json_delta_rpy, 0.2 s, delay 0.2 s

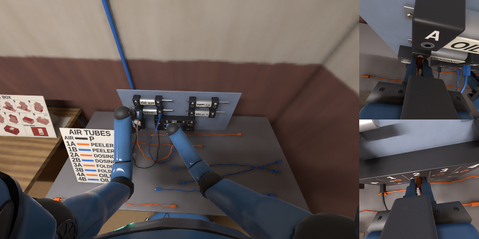R 656 58 875, 66 2 -75, 3 -100 0, 16. L 657 283 978, 64 -1 -77, -1 -100 0, 16. Base. Camera 96 3 1638, 63 3 -78, 4 -100 0

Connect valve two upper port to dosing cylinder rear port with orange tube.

{"right": {"position": {"x": -5.9, "y": 0.1, "z": 0.8}, "rotation": {"roll": -0.2, "pitch": 0.7, "yaw": -0.1}, "grip": 0.00}, "left": {"position": {"x": -6.0, "y": 0.1, "z": 0.7}, "rotation": {"roll": 0.0, "pitch": 0.7, "yaw": 0.2}, "grip": 0.00}, "base": {"forward": 1.1, "left": 0.1, "turn_left": 0.0}}
